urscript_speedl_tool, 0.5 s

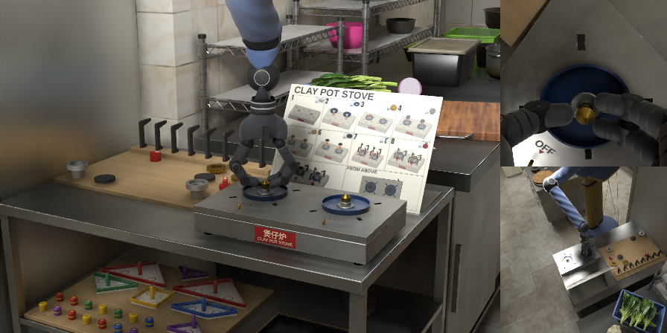R 23 578 1734, -1 100 0, 99 1 14, 21, tips 0 -22 158, 15 20 160, -15 21 160. Base. Camera 1450, -1 29 96, 100 2 0

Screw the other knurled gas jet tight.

speedl(in_tool([-0.004, 0.001, 0.000, 0.00, -0.01, -1.70]), a=5)
rq_move(221)
set_thumb([0.000, 0.000, 0.000])
set_index([0.000, 0.000, 0.000])
set_middle([0.000, 0.000, -0.002])
set_base([0.000, 0.000, 0.000])
